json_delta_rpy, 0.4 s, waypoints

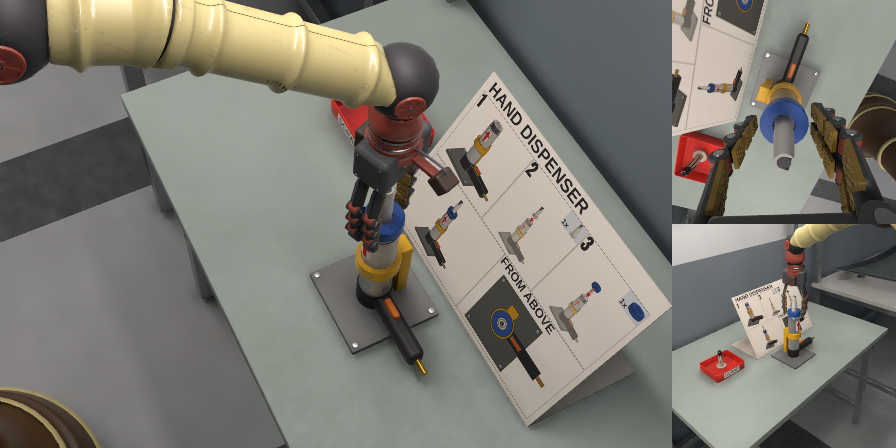R 644 -473 998, 0 0 -100, -100 2 0, 68. Camera 96 -819 2041, 41 32 -86, 65 -76 2

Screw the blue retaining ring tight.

{"arm": {"position": {"x": -0.1, "y": 0.0, "z": 0.0}, "rotation": {"roll": -0.2, "pitch": 0.0, "yaw": 9.9}, "grip": 0.19}}
